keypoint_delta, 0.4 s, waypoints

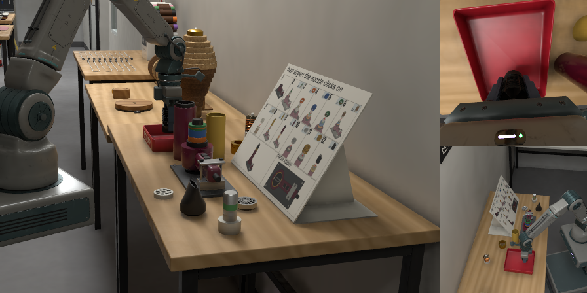R -135 413 1667, 0 100 -1, 29 -1 -96, 42. Base. Camera 471, 1 27 96, 100 -3 0

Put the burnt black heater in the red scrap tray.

R500535500502499496499499506 B500500500
